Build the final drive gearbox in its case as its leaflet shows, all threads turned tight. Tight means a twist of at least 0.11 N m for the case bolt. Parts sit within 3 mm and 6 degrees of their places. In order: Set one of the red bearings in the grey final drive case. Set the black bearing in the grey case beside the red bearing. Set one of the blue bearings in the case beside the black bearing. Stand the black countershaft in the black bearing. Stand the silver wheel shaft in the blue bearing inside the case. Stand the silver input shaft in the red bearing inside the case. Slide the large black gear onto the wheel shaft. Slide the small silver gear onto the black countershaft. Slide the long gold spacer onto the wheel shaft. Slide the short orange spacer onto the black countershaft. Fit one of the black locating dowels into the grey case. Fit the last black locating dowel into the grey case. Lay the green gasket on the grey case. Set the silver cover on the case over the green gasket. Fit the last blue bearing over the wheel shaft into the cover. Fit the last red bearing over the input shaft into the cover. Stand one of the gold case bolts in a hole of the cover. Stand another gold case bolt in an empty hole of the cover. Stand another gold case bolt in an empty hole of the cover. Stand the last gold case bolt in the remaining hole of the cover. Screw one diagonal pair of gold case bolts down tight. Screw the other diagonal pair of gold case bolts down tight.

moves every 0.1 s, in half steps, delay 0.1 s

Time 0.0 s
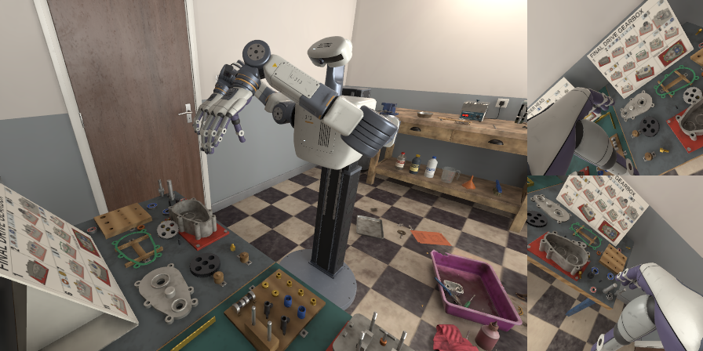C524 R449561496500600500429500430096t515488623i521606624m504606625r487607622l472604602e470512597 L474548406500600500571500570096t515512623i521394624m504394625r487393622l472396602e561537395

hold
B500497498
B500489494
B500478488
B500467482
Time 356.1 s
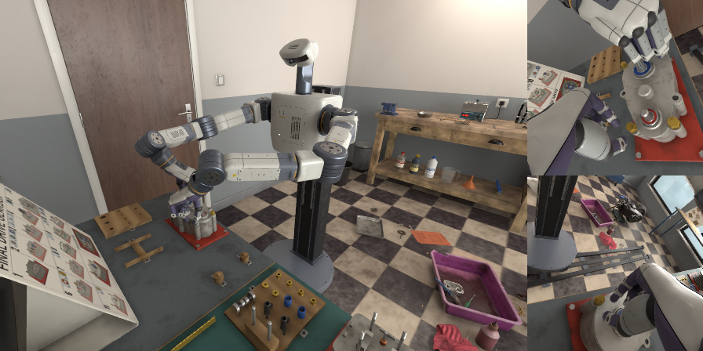C524 R434610447500600501600500502007t515531624i515562625m507544574r490540566l479539559e435566519 L445610408500600501592500461007t515469625i516438625m506456574r491460566l479461559e545564415

R519496542e466514550 L535494531e541494482
R506498548 L524498543t501500500e535494488
R488502543 L506504548
R477502537t510503501 L494506544i501508498
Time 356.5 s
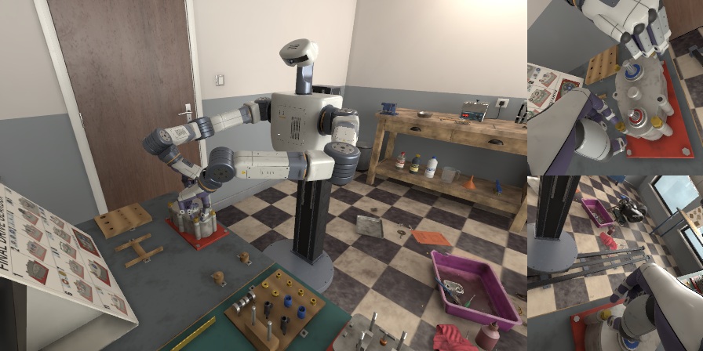C524 R437610454499600499600501502010t505528624i516562626m507544574r490540566l479539559e430568527 L450609414499600500592501462010t514469624i514431627m506456574r491460566l479461559e552563412

R473498515t512506500 L480496522i501506499
R473498486t503502500 L468498500i500501500
R481502460t499500500 L469502471
R493502449 L474504456
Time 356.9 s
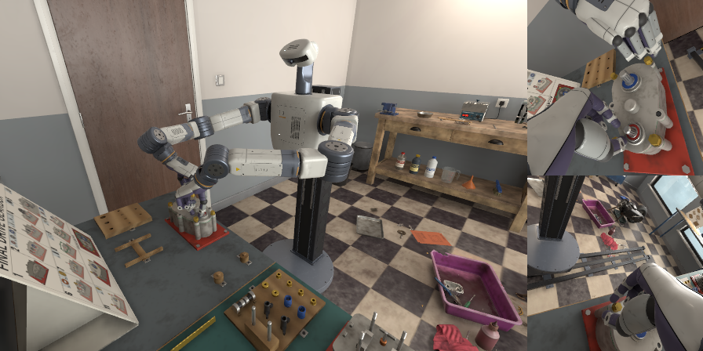C524 R432610455500600500600500502006t517532625i516562626m507544574r490540566l479539559e429568528 L445609417500600500592500461007t516469625i516439625m506456574r491460566l479461559e548563413

R509500451 L492502451i500499500
R518504464 L507508451
R525506488 L521514473t493499500
R528502516 L532500503t499500500
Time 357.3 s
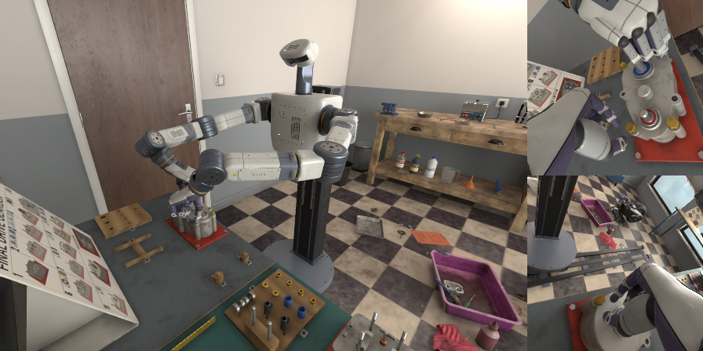C524 R434610447500600500600500502007t515531625i516562626m507544574r490540566l479539559e435566519 L445610409500600500592500461007t515469624i516438625m506456574r491460566l479461559e545564415

R521496541 L533494530
R506498548e467512555 L524496543e531494487
R487502537 L503504541
R477500526t510503500 L491502530i501509499
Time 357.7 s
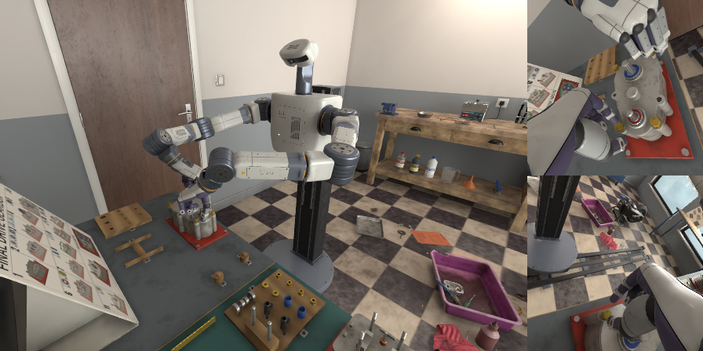C524 R436610455499600500600501502011t508527625i516562626m507544574r490540566l479539559e429569529 L450610415500600500592500461009t515469624i515433626m506456574r491460566l479461559e552563412

R488490504t510506499 L487490508i500507499
R494482484t503502500 L489482488i500502500
R499476473t499500500 L490478476i500499500
R501472474 L490474476
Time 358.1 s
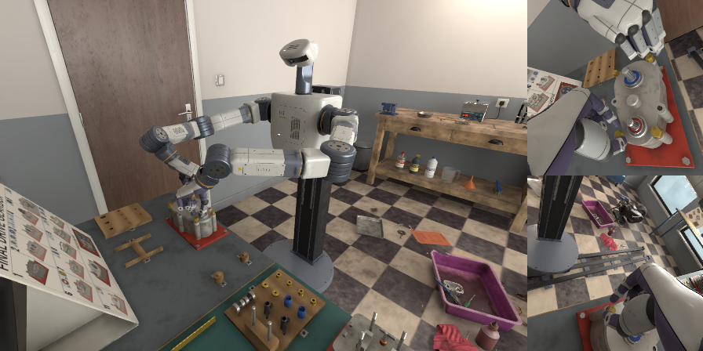C524 R434608454499600500600501502006t517532624i516562626m507544574r490540566l479539559e429568527 L448607415500600500592500461006t515469624i515439626m506456574r491460566l479461559e550563413

R500480486 L492478487
hold
R499500502
L500502500
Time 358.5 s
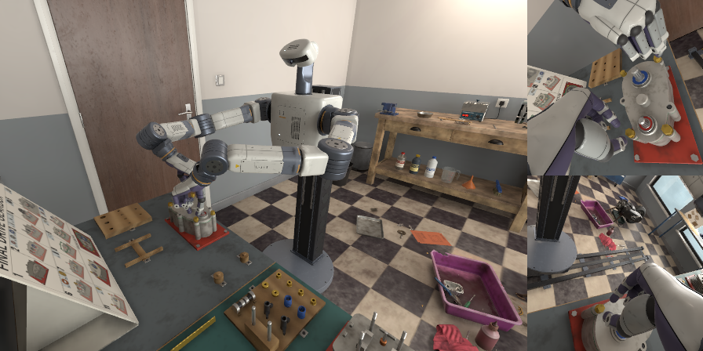C524 R435604451499600500600501502007t515531624i516562626m507544574r490540566l479539559e431565523 L446604412500600500592500461007t515469624i515438626m506456574r491460566l479461559e547561413

R500502500 L500504500
R499510504 L502512504
R499520509 L504520508
R499526509 L503526507
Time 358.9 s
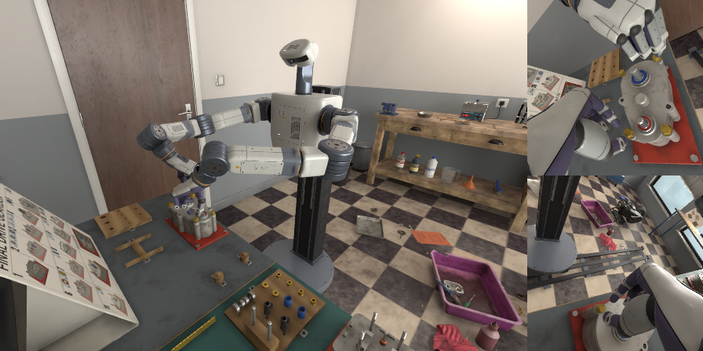C524 R434606452499600500600501502007t515531624i516562626m507544574r490540566l479539559e431565524 L447606413500600500592500461007t515469624i515438626m506456574r491460566l479461559e548562413

R500526500 L500524500
R501516484 L495514487
R504506473 L493506475
R512500482 L505500479
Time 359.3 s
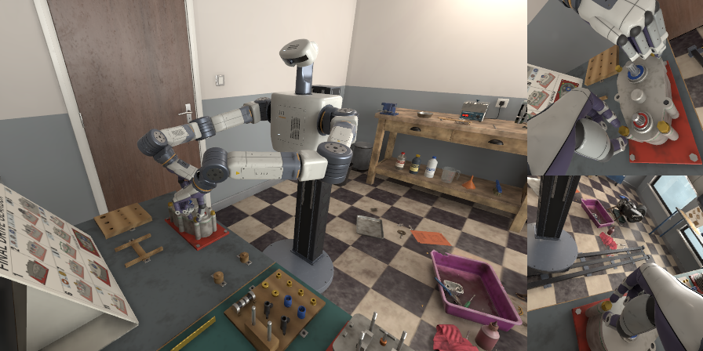C524 R434610451500600500600500502007t515531624i516562626m507544574r490540566l479539559e432568524 L446609412500600500592500461007t515469624i515438626m506456574r491460566l479461559e548564414

R521500502 L519500494
R517500529 L526500518e533492487
R506500545 L523500537e528492488
R488500545 L509500547
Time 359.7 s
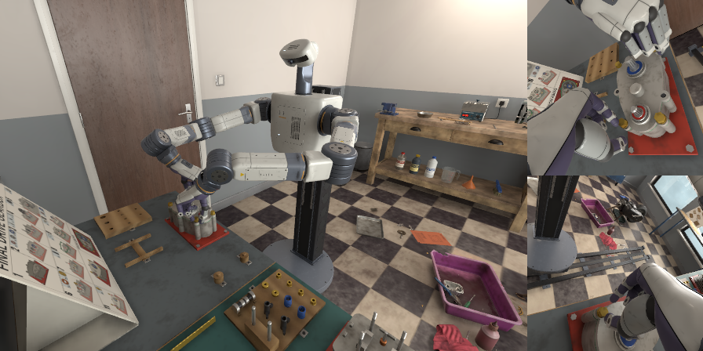C524 R437610453499600500600501502010t507528624i516562626m507544574r490540566l479539559e430569527 L450610412500600500592500462011t515469624i514430627m506456574r491460566l479461559e552563412

R477500537501500498500t509504500 L494500547i501509498
R474498514t508506499 L479496524
R474500482t502502500 L466500496i500501500
R481502458 L468504469
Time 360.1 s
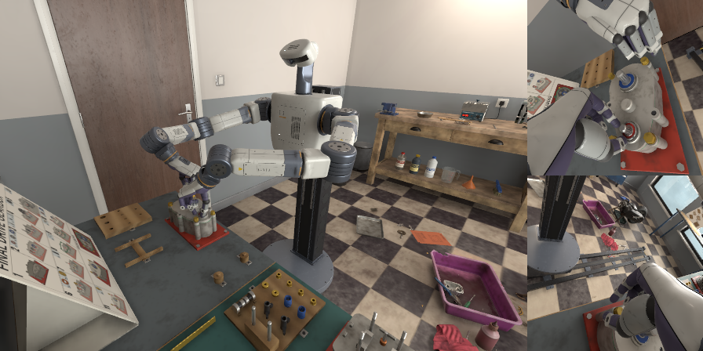C524 R433609457500600500600500502007t517531624i516562626m507544574r490540566l479539559e428570530 L447609419500600500592500461007t515469624i515439625m506456574r491460566l479461559e550563413

R495502451t498500500 L476502457
R510500454 L493502454
R518506464i499493498 L505506450
R523506487e497504508 L521514473t492498500
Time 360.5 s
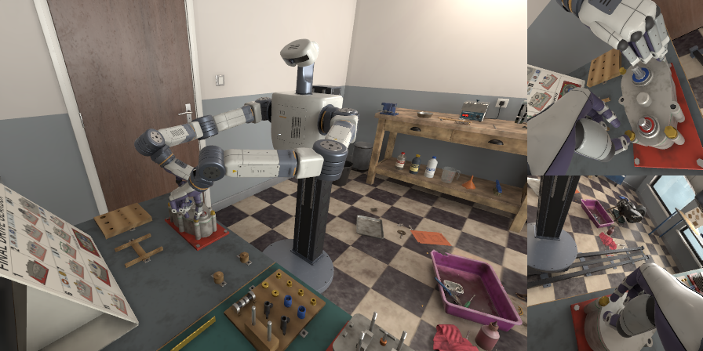C524 R433610449500600500600500502007t515532624i516563626m507544574r490540566l479539559e434566520 L444609411500600500592500461007t517469625i515438626m506456574r491460566l479461559e544563415

R529500515i499500500e477510533 L532500503t498500500
R521496541i500501500 L535494531t501500500
R507498551 L526496544t502501500
R487502544t503501500 L507504546
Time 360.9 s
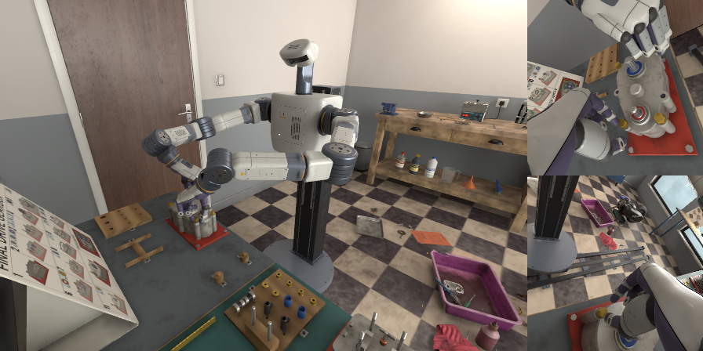C524 R438610453499600499600501502009t506529624i515562625m507544574r490540566l479539559e430569527 L450609413499600500592501462010t515469625i514431627m506456574r491460566l479461559e552564412

R475502536t511502501 L495506540i501508498e497494501
R473502515t513505500 L478498521i501506498
R473500486t504502500 L467498499i500501500
R481502460t499500500 L469502471
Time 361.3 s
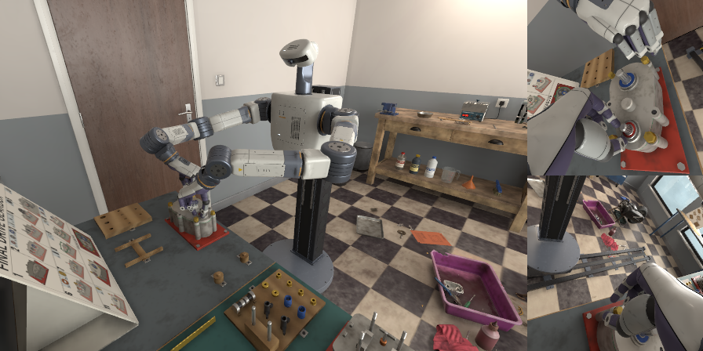C524 R433610457500600500600500502007t517531624i515562625m507544574r490540566l479539559e428569530 L447610418500600500592500461007t515469625i516439625m506456574r491460566l479461559e550563413

R493502449 L476502457
R509500451 L492502451t495498499i500499500
R519504462i499492499 L505506450t492497499
R525504488i500497500 L519510472t490496499
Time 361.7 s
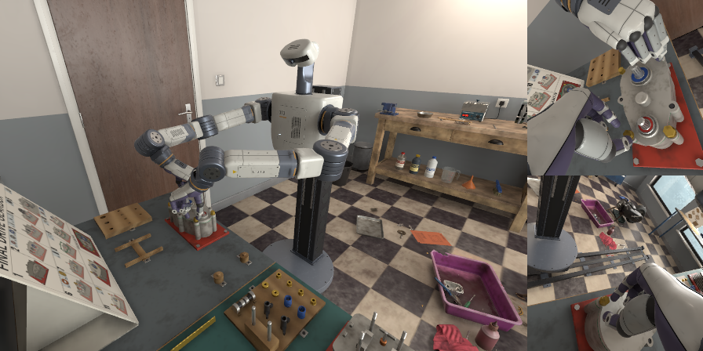C524 R433610449500600500600500502007t515531625i515564625m507544574r490540566l479539559e434566520 L444609411500600500592500461009t518471625i515438626m506456574r491460566l479461559e544563415

R528500516i500499500 L531502504t498499500
R519496542e465516554 L535496531
R507498551 L526496544
R488502543i500501500 L507502546i501504499
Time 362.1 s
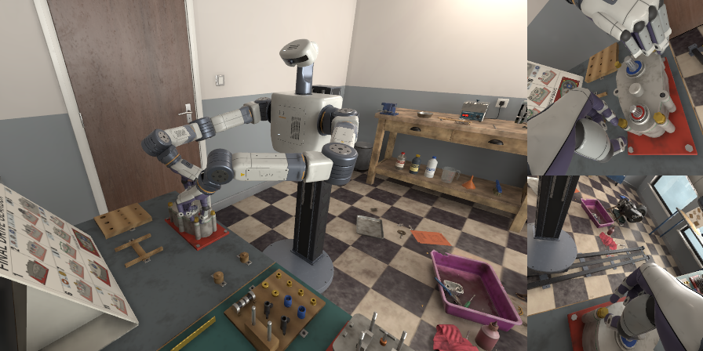C524 R437610452499600499600501502009t508529624i515562625m507544574r490540566l479539559e431569524 L450610412499600500592500462011t514469624i514431627m506456574r491460566l479461559e551564413

R476502535t510504500 L495502540i501509498e497494501
R475500512t509507499 L478498521
R471500485t502502499 L466498501i500501500
R481502460t499500500 L468502473
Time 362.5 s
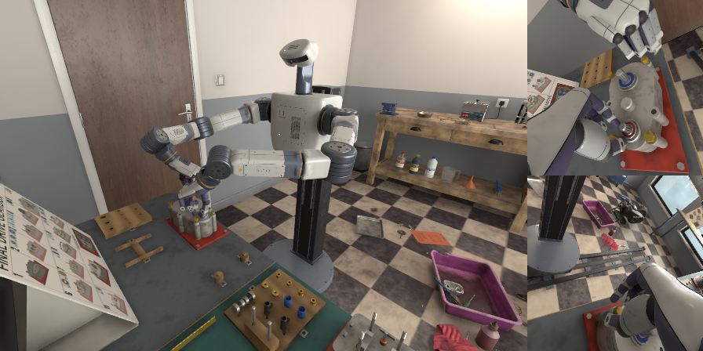C524 R433610457500600500600500502006t517532624i515563625m507544574r490540566l479539559e428569530 L447610418500600500592500461007t514469624i515439625m506456574r491460566l479461559e550564413

R495502451 L476502457
R511500452 L492502451
R519504462i499493499 L505504450t492497499
R523506487 L519508472t491495499
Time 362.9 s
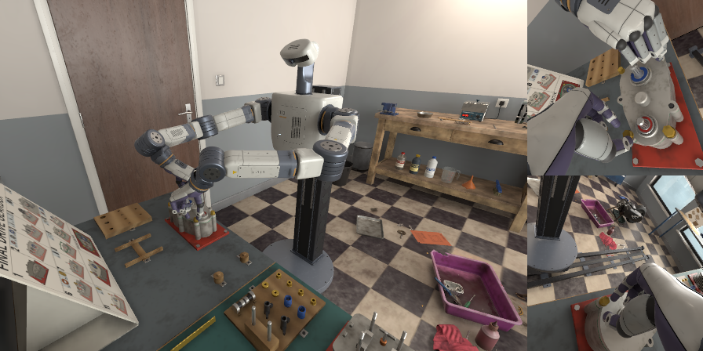C524 R433610449500600500600500502008t515531624i515564625m507544574r490540566l479539559e434566520 L444609411500600500592500462009t519471625i515438625m506456574r491460566l479461559e544564415

R526502515i500499500 L530502501
R518496541 L533496530t499500500
R508496549e466514557 L524498543e532494488
R488500538e475502541 L505502542
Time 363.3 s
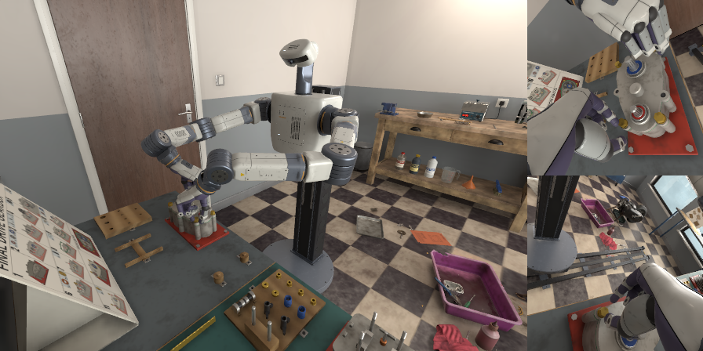C524 R437610452499600500600501502009t509529624i515562625m507544574r490540566l479539559e432569524 L449610411499600499592500462010t514469624i514432627m506456574r491460566l479461559e551564413

R479500527t509504500 L493500532i501508498
R485490504t509506499 L487488508i501507498
R495480482t502502500 L487482487i500501500
R500474471 L488476475
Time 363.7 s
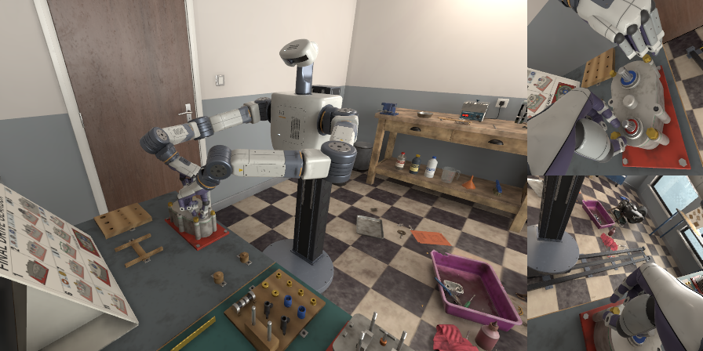C524 R434608455500600500600500502006t517532624i515562625m507544574r490540566l479539559e429568527 L448608416500600500592500461007t514469624i516439625m506456574r491460566l479461559e550563413

R501472474t498499500 L490474476
R499480487 L493480488i500499500
R499490497
L500498500
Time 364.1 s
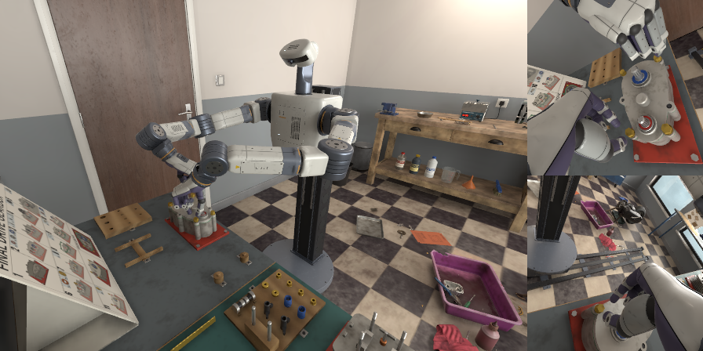C524 R434604451500600500600500502007t515531624i515562625m507544574r490540566l479539559e431565523 L446605412500600500592500461007t514469624i516438625m506456574r491460566l479461559e548561413

hold
hold
hold
R501512506 L503510507
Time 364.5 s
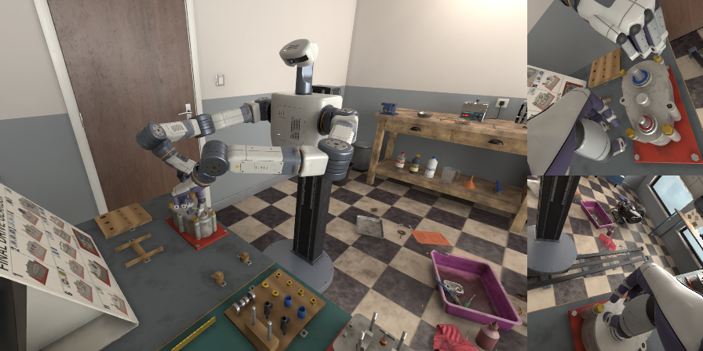C524 R434604451500600500600500502007t515531624i515562625m507544574r490540566l479539559e431565523 L446604412500600500592500461007t514469624i516438625m506456574r491460566l479461559e548561413

R500524510 L505522511
R500530507 L504528508
R500526500 L500524500
R500516486 L493514485
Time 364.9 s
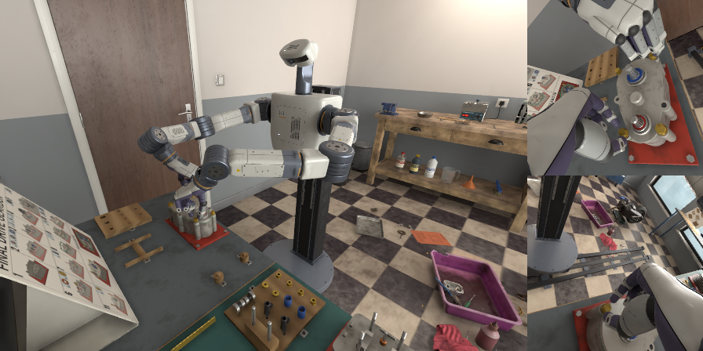C524 R434609453500600500600500502007t515531624i515562625m507544574r490540566l479539559e431567525 L447609414500600500592500461007t514469624i516438625m506456574r491460566l479461559e549563413

R503506475 L491506474
R512500482 L505500479
R523500501 L521500495
R518500527 L528500519
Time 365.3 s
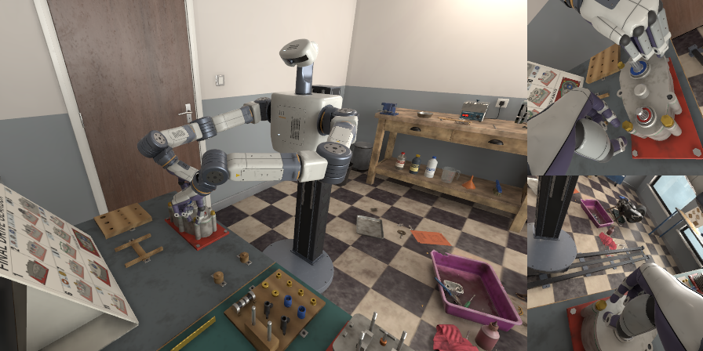C524 R436610449500600500600500502007t515531624i515562625m507544574r490540566l479539559e433567521 L447610410500600500592500461007t514469624i516438625m506456574r491460566l479461559e547564414

R504500544 L523500537e530496489
R487500544 L508502549e513494495
R477500537t510504500 L494502544i501509499
R474500514t509507500 L478496521
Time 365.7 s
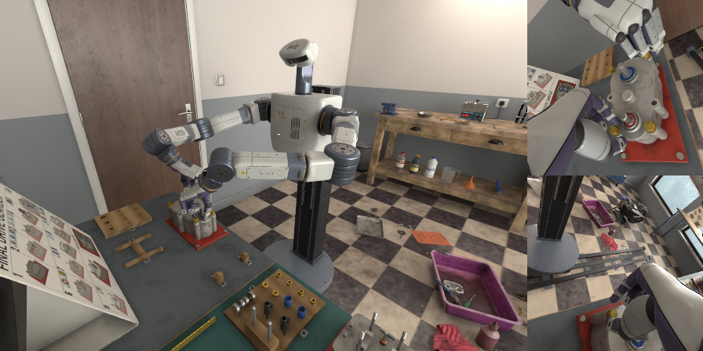C524 R436610456499600500600501502010t512528624i515562625m507544574r490540566l479539559e429570529 L450610417500600500592500461008t514469624i515435626m506456574r491460566l479461559e552564412

R472500484t502502500 L466500496i500502500
R481502460t499500500 L467504470i500499500
R495502451 L478502458i500499500
R509500451 L494502452
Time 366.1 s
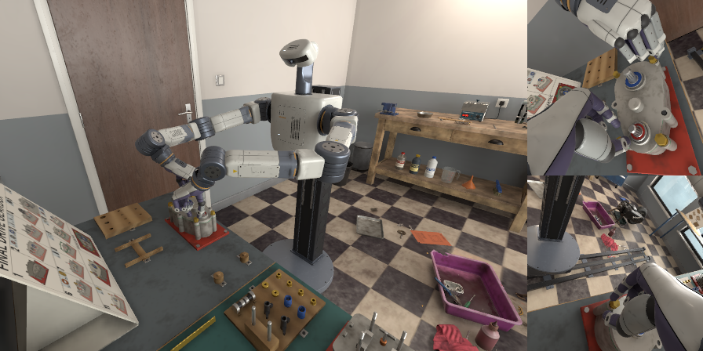C524 R432610454500600500600500503009t516532624i516568627m507544574r490540566l479539559e431568525 L444609416500600500592500461010t522472625i515438626m506456574r491460566l479461559e546564414

R519504462i499493498 L506508453t492497500
R525504488i500498499e495502507 L520510478t496498500
R528500519 L533498505t500499500
R519496542 L535494531
